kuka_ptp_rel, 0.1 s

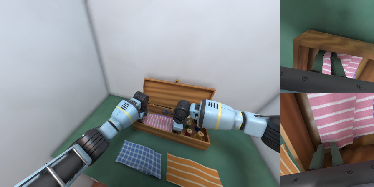R joints 91 41 -95 96 75 -76 -14, 481 -219 45, 1 -1 -100, 95 -32 1, 18. L joints 70 -9 -42 52 27 -97 110, 561 -6 47, 2 0 -100, 95 -33 2, 18. Torso joints 475. Base. Head 0 38. Camera 152 0 609, 79 0 -62, 0 -100 0

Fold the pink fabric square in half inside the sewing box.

; hold
